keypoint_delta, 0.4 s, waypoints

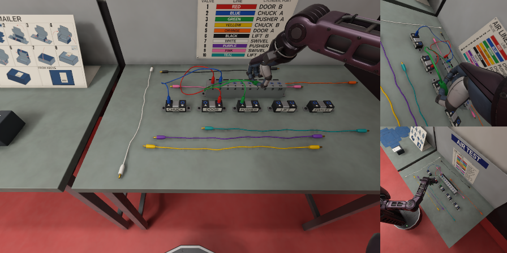R 201 335 443, 10 99 -13, -42 16 89, 3, tips 15 28 90, 16 49 91, 6 38 53, -8 36 47, -18 35 43. Base. Head 0 50. Camera 533, 0 77 64, 100 0 0

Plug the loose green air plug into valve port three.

R499499498499501505503500496t500506497i501493496m500500500r500501499l501499501 B505497500 E501500
